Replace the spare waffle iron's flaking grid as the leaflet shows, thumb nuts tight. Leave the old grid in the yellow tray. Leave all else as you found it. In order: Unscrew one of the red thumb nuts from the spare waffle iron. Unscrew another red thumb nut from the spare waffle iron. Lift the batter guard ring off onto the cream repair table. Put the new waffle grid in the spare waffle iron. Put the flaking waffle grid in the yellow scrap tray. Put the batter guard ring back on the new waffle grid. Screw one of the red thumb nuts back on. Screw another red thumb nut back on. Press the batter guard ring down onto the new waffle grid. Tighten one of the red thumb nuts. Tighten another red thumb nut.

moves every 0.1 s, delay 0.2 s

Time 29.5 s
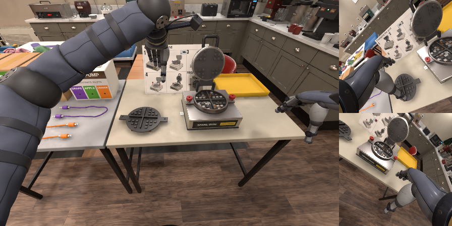C544 R595576315500600500493500600096t515488623i521606624m504606625r487607622l472604602e629513218 L496561366500600500507500400096t515512623i521394624m504394625r487393622l472396602e431542307

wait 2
Li501500500r500511501l500502501
Li502500500m501500500r500542494l502524507
Lm502500500r502564467l506554496
Li502500500r503552448l507562468
Lr502524453l504539454
Ll502512462
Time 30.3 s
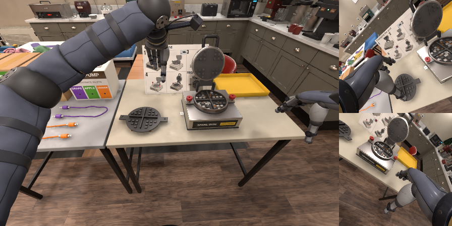C544 R595576315500600500493500600096t515488623i521606624m504606625r487607622l472604602e629513218 L497561366500600500507500400096t515512623i523395624m505394625r488436614l474422609e431542307

Lr500500493
Lr500500498
Lr500500498l500500498
Ri501500500r500489501l500498501
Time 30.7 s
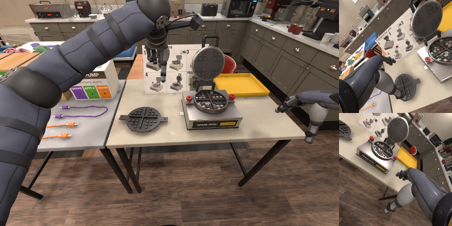C544 R595576315500600500493500600096t515488623i521606624m504606625r487607622l472604602e629513218 L497561366500600500507500400096t515512623i524395624m506394625r490460568l479461562e431542307

Ri502500500m501500500r500458494l502476507
Rm502500500r502436467l506446496
Rm502500500r503448447l507438468
Ri501500500r502475456l504461454
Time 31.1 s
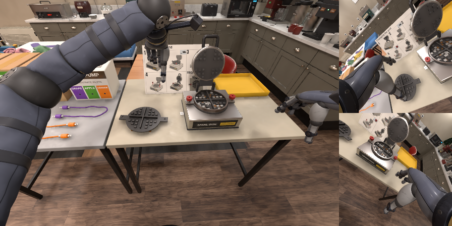C544 R595576315500600500493500600096t515488623i522605624m504606625r487579621l473590608e629513218 L497561366500600500507500400096t515512623i524395624m506394625r490460566l478461560e431542307

Rl502488462
Rl500500484
Rr500501495l501500495
R500498500r500500498 L500498500
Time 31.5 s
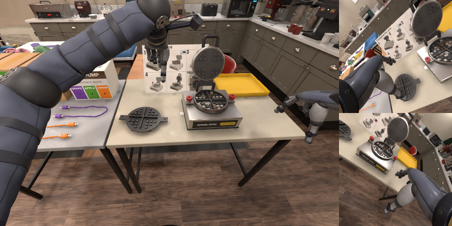C544 R595576315500600500493500600096t515488623i524605624m506606625r490539571l478539563e629513218 L497561366500600500507500400096t515512623i524395624m506394625r490460566l478461560e431542307

R500492500r500500498e500492500 L500492500e500492500
R500485500r500500498l500501499e500484500 L500485500e500485500
R500479499r500500498e500480500 L500479499e500480500
R499475499r500501499e500479499 L499475499e501477500
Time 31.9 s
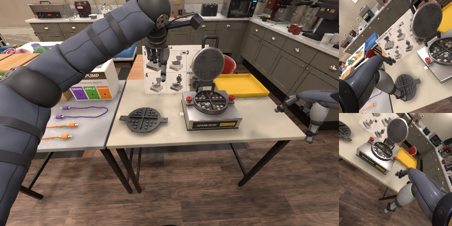C544 R595576315500600500493500600096t515488623i524605624m506606625r490539568l479538560e629514218 L497560366500600500507500400096t515512623i524395624m506394625r490460566l478461560e431543307

R500475500r500501499e500479499 L499475500e501477500
R500477500e500480500 L500477500e501478500
R500479500e500480500 L500479500e500479500
R500481500e500479500 L500480500e500480500
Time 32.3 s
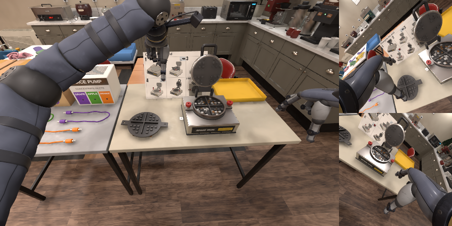C544 R595574315500600500493500600096t515488623i524605624m506606625r490540566l479539560e629514218 L496559366500600500507500400096t515512623i524395624m506394625r490460566l478461560e431543307

R500481500e500479500 L500480500e500480500
R499480500e500480500 L500480500e500480500
R499480500e500481500 L499481500e500480500
R500481500e500481500 L499481500e499481500
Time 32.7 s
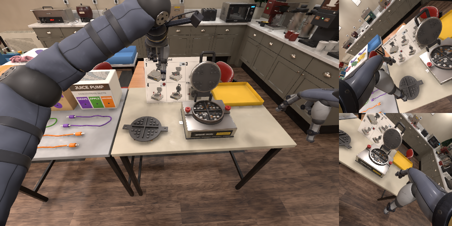C544 R595574315500600500493500600096t515488623i524605624m506606625r490540566l479539560e629514218 L497559366500600500507500400096t515512623i524395624m506394625r490460566l478461560e431542307

R500484500e500481501 L500484500e499483500
R500490500e501483501 L500490500e498487500
R500496500 L500496500
R500499500
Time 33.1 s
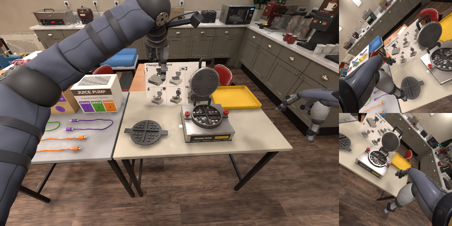C544 R595575315500600500493500600096t515488623i524605624m506606625r490540566l479539560e629514218 L497560366500600500507500400096t515512623i524395624m506394625r490460566l478461560e431542307

hold
hold
hold
hold
Re509515501
